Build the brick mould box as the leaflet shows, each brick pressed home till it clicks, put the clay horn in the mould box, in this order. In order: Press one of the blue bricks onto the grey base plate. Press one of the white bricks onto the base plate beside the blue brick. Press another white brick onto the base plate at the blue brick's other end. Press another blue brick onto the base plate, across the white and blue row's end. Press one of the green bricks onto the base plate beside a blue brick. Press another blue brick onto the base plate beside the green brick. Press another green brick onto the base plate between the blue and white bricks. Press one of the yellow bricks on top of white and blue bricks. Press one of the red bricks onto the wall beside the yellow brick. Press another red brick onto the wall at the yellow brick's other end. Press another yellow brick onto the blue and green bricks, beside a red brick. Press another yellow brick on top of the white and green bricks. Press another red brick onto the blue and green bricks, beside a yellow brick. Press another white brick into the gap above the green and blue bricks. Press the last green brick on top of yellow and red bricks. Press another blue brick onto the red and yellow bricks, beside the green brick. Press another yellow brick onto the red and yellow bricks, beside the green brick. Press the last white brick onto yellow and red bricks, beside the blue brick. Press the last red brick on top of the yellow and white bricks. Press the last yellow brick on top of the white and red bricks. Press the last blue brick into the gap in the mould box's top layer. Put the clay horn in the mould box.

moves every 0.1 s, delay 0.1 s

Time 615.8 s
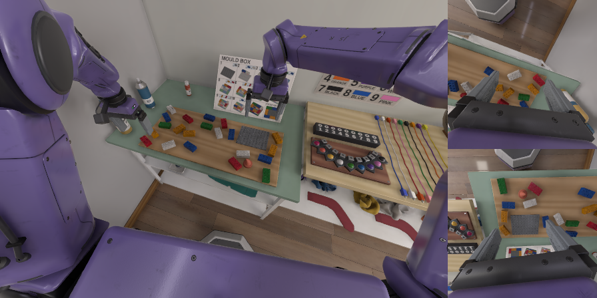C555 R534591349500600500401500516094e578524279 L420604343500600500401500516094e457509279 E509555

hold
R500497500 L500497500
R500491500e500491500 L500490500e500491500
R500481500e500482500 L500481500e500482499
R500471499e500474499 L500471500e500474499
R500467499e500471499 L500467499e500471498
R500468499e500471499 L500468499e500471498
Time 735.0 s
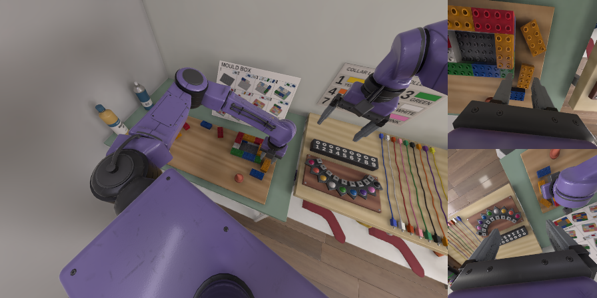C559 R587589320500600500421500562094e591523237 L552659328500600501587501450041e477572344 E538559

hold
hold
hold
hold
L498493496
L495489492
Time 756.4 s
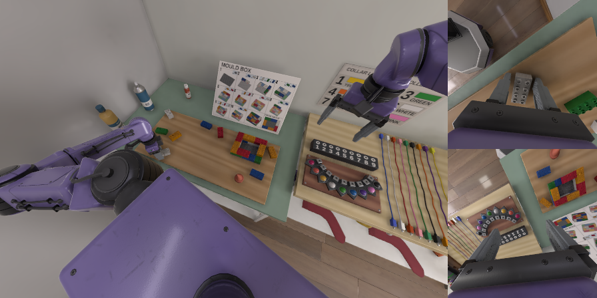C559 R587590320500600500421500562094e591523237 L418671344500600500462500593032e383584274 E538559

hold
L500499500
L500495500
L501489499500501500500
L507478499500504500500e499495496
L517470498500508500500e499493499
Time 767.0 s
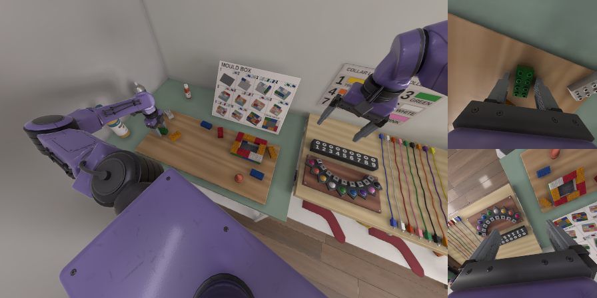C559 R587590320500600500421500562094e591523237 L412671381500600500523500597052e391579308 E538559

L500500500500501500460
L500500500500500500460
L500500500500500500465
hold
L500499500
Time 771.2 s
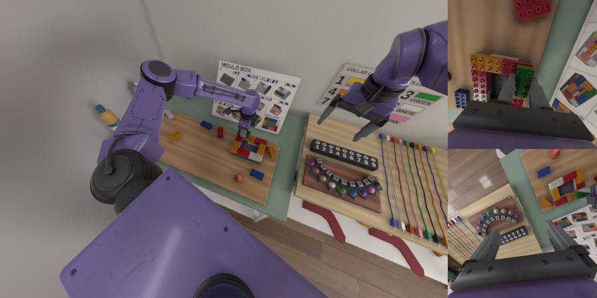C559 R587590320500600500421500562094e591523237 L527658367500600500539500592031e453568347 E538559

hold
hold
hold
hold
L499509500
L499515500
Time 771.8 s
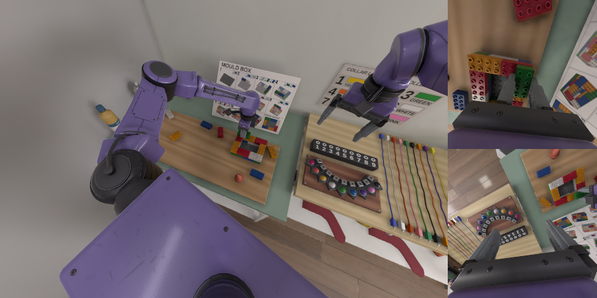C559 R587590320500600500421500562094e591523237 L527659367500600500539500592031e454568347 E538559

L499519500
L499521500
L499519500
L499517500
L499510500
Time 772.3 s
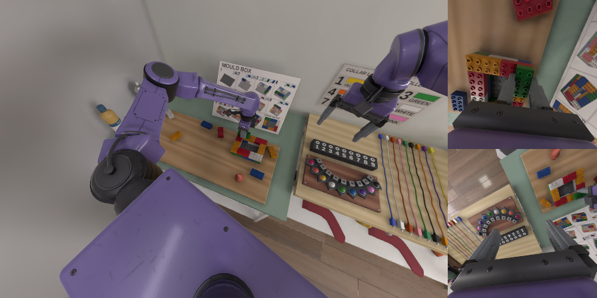C559 R587589320500600500421500562094e592523238 L528660369501600501539499592031e455569349 E538559

L499503500
L499501500e497501500
hold
hold
hold
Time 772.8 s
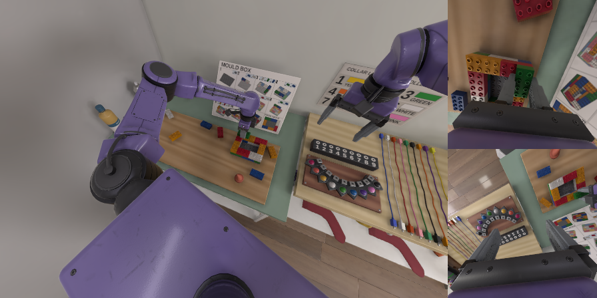C559 R587590320500600500421500562094e591523237 L527659367500600500539500592031e454568347 E538559

hold
hold
L500501500500500501510
hold
hold
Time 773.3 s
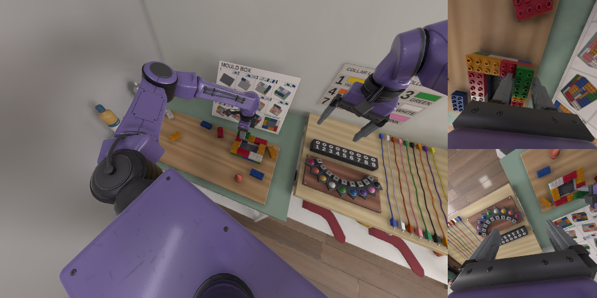C559 R587590320500600500421500562094e591523237 L527660367500600500539500592041e454569347 E538559

hold
L498495500
L495486502500501500500
L484483507500502500511
L468486515
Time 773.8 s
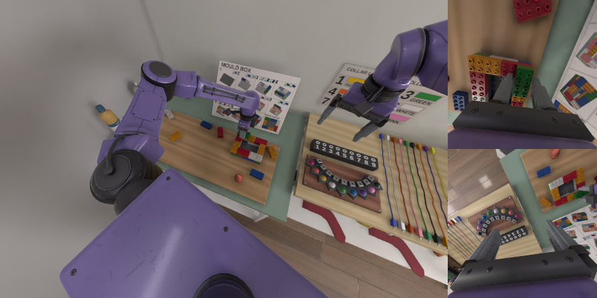C559 R587590320500600500421500562094e591523237 L526658367500600500539500592041e453568347 E538559

L452493522499503500500e458500495
L442500527e451505492
L437504529499503500500
L436507529500503500500
L436507529500503500500
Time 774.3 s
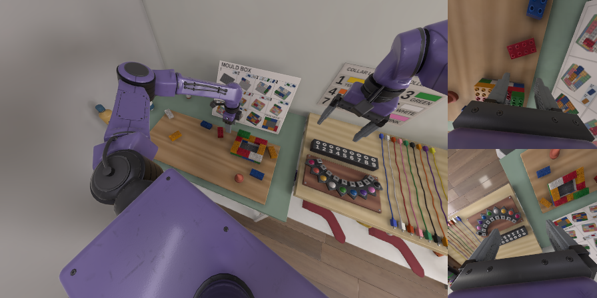C559 R587589320500600500421500562094e591523237 L507656376500600500542500591052e439568345 E538559

L436507529500503500500
L438508529500503500500
L440510528500503500500
L449513524
L461515518501502501500
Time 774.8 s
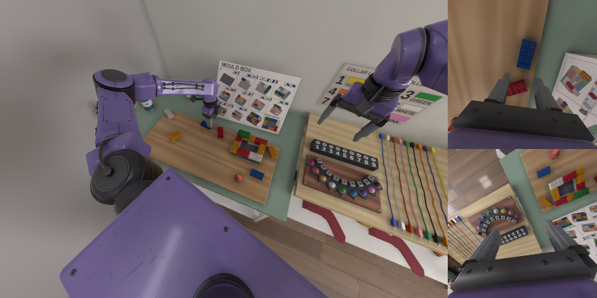C559 R587589320500600500421500562094e591523237 L483659388501600499546500589052e424569340 E538559

L476513511501502501500
L488508506
hold
hold
hold
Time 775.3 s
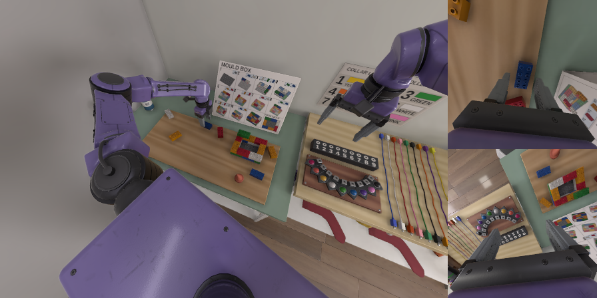C559 R587589320500600500421500562094e591523237 L475663392500600500548500588052e421571339 E538559

hold
L500508500500501500500
L501516500e506508502
L501521500
L501519500500501500500
L500515500
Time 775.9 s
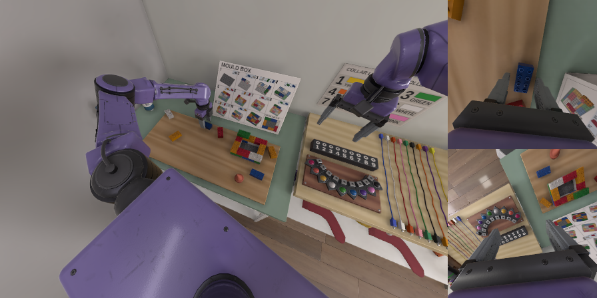C559 R587590320500600500421500562094e591523237 L475668392500600500549500587052e422573339 E538559

L500510500
hold
hold
hold
L500500500500500500460
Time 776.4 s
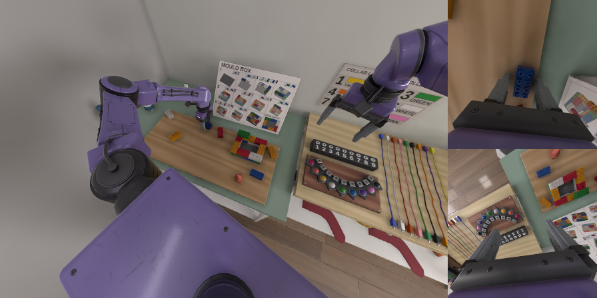C559 R587590320500600500421500562094e591523237 L475671392500600500549500587052e424574340 E538559

L500500500500500500460
L500500500500500500460
L500500500500500500490
L500499500500500500490
L500496500500500500490
L501490500
L503479498
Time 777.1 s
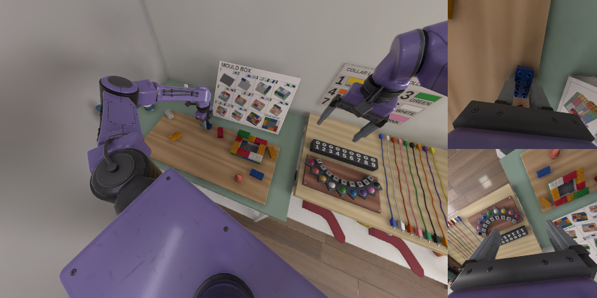C559 R587590320500600500421500562094e591523237 L475671392500600500549500587031e424574340 E538559

L508468496500499500500
L520461490500498500500
L534461484500497500500
L547468478500497500500
L556476475
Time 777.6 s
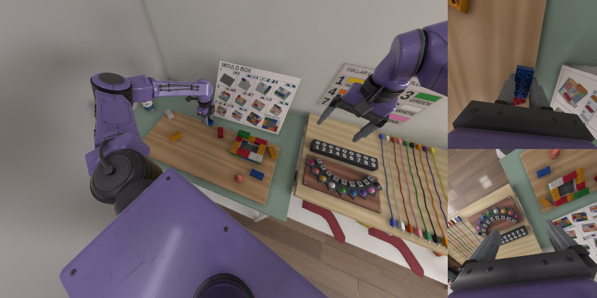C559 R587590320500600500421500562094e591523237 L480660390500600500548500588031e422571339 E538559

L560483472499498500500e528494512
L562487471499498500500
L562488471500497500500
L562489471500497500500
L562488471
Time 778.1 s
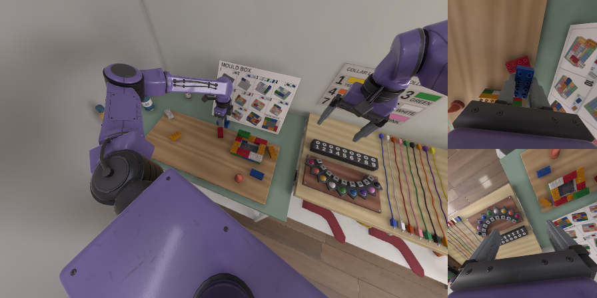C559 R587590320500600500421500562094e591523237 L502652379499600500545500589031e433567344 E538559

L562489471500498499500e545492508
L562489471500498499500e547494506
L561491471500497499500e550497504
L559497472e549498501
L554505474500497500500e549503499
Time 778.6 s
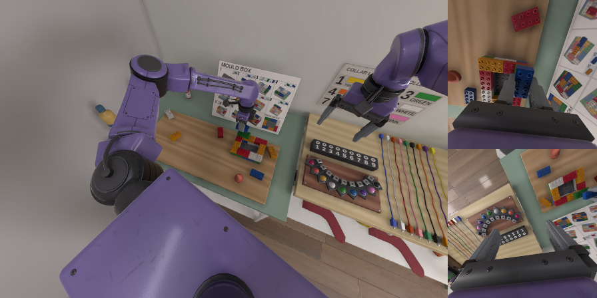C559 R587590320500600500421500562094e591523237 L527648368500600500542500591031e451564347 E538559

L541513481
L526517487500498500500
L512515494
L505509498500499499500
hold
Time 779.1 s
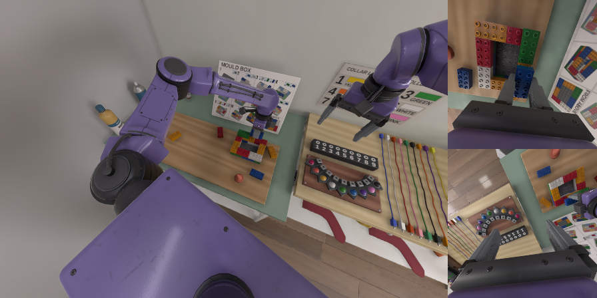C559 R587590320500600500421500562094e591523237 L542652361499600500539500592031e465565346 E538559

hold
hold
L499503500
L498507500
L498511500
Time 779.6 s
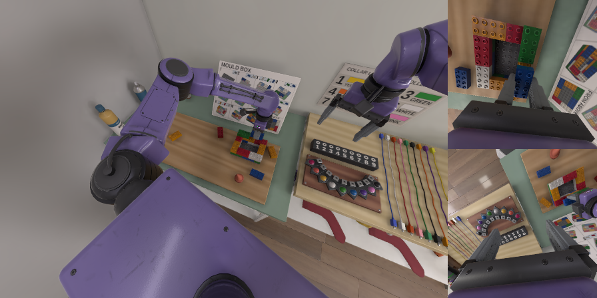C559 R587589320500600500421500562094e591523237 L542653361500600500539500592031e466566346 E538559

L498513501
L499512501
L499511501
L499509500
L499508500
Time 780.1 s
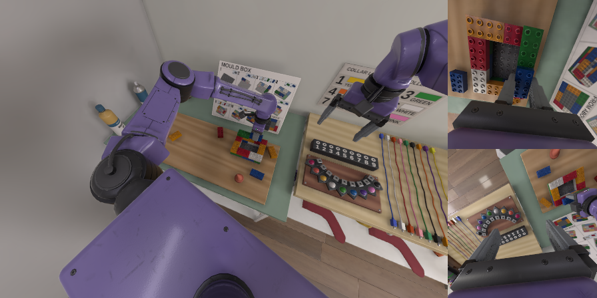C559 R587589320500600500421500562094e591523237 L542657361500600500538500592031e467568346 E538559

hold
hold
hold
hold
L500509500
L500516500
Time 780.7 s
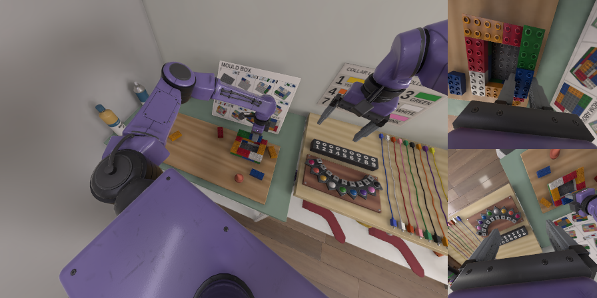C559 R587589320500600500421500562094e591523237 L542659361500600500539500592031e467569346 E538559

L500519500
L500521500
L499519500
L499518500
L499510500e498505501
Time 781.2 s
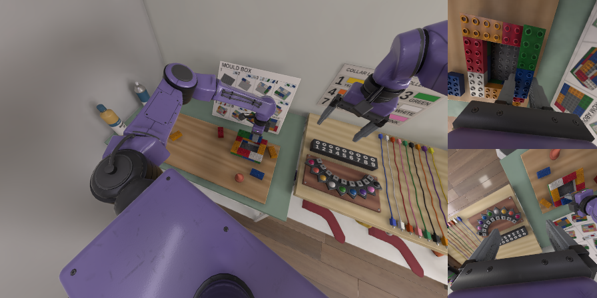C559 R587589320500600500421500562094e592523238 L543660362500600501539499592031e469570347 E538559

L499503500e496504501
L499501500e496503501
Le498502500
hold
hold
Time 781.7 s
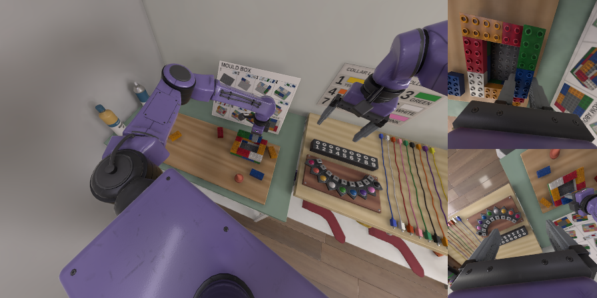C559 R587590320500600500421500562094e591523237 L542660361500600500539500592031e466570346 E538559

hold
hold
L500501500499500500510
hold
hold
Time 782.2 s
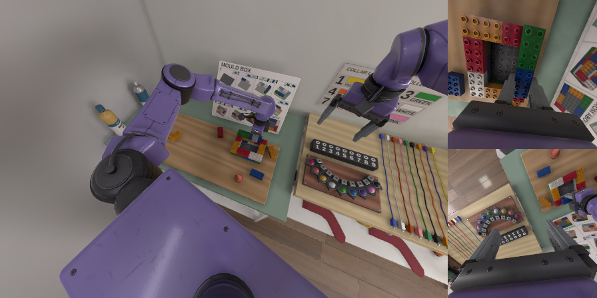C559 R587589320500600500421500562094e591523237 L542660361500600500539500592041e467570346 E538559

hold
L500494499
L500483499
L500477499500495500500
L501479499500488500500
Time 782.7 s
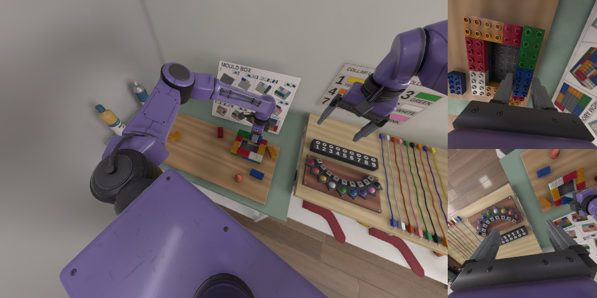C559 R587590320500600500421500562094e591523237 L542658361500600500538500592041e466569346 E538559

L502484499500480500500
L503489498500476501500
L504492497500474501500
L506493495500474500500e506494499
L507494494500473500500
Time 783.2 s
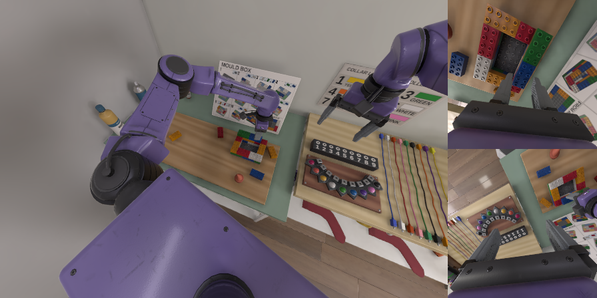C559 R587590320500600500421500562094e591523237 L543652360500600500512500599041e467564346 E538559

L509495493500473500500
L511497492500473500500
L513498490500474500500
L515499489500474500500
L515500487500474500500e517495495
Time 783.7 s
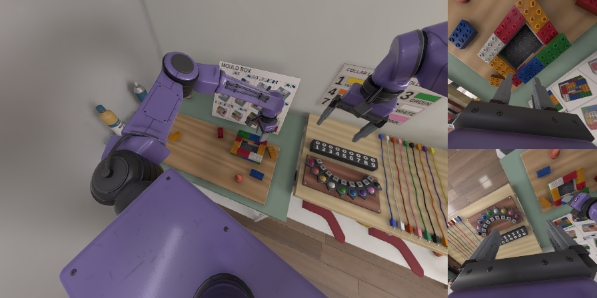C559 R587590320500600500421500562094e591523237 L547651357500600500476500597041e470562345 E538559

L517501487500473500500e517499495
L518503485500473500500e519499494
L518504486500474500500
L518505486500474500500
L517505487500474500500
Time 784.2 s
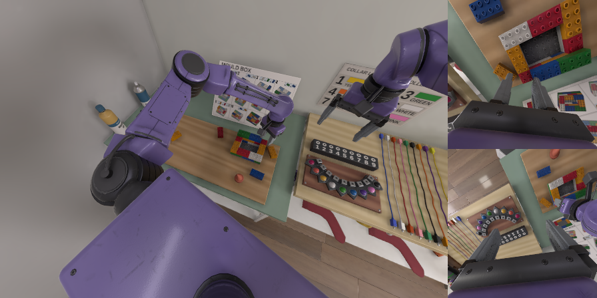C559 R587590320500600500421500562094e591523237 L553651352500600500443500582041e478560343 E538559

L516506487500473500500
L514507489500473500500e516500493
L513507490500473499500e514501494
L512508491500474500500
L511509491500474500500
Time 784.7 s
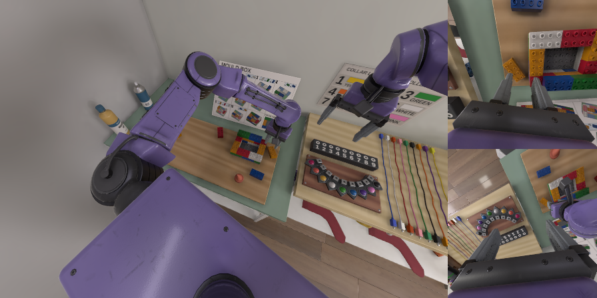C559 R587590320500600500421500562094e591523237 L559654347500600500417500556041e485559340 E538559

L510510492500474500500
L508510493500474500500
L507511495501473500500e510502494
L506511495500473500500
L505513496500474500500
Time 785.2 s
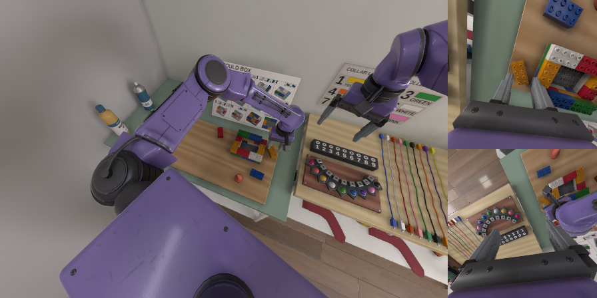C559 R587590320500600500421500562094e591523237 L563658345500600500403500523041e491559337 E538559

L504513497500474499500
L503512498500477499500
L501510499500481500500
L500507500500487500500
L500504500
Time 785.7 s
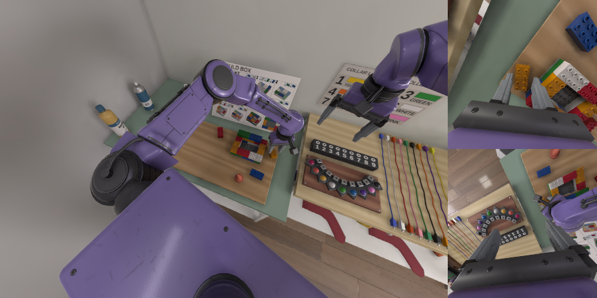C559 R587590320500600500421500562094e591523237 L564662343500600500400500492041e494561335 E538559

hold
hold
hold
L500508500500498500500
L500516501500497500500
L500520501
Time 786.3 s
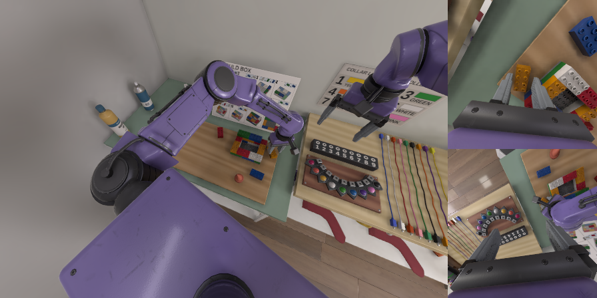C559 R587590320500600500421500562094e591523237 L564663344500600500401500487041e495561334 E538559

L500519501e503516500
L500514500
L500510500
L500505500
hold
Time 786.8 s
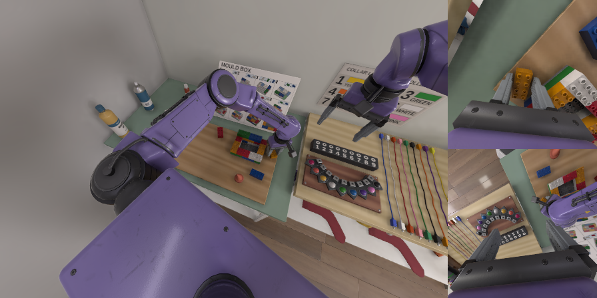C559 R587590320500600500421500562094e591523237 L564670344500600500401500485041e497566334 E538559

hold
L500500500500500500460
hold
hold
hold
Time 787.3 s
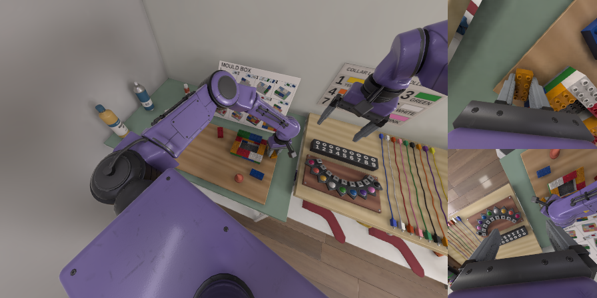C559 R587590320500600500421500562094e591523237 L564671344500600500401500485031e497567334 E538559

hold
L500496500
L500490500
L499477500500502500500
L498465500500505500500
L491452502500510500500
L482446504500515500500e470463510
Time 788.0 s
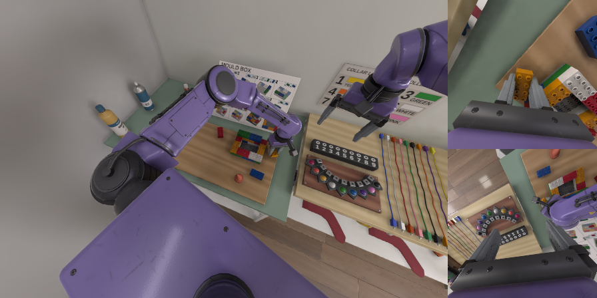C559 R587590320500600500421500562094e591523237 L564665344500600500401500486031e495563334 E538559

L466451508500517500500e457465515
L451462511500518500500e447470517
L439476514500518501500e441478517
L434487515500517501500e437484515
L431493516500516501500e436490512
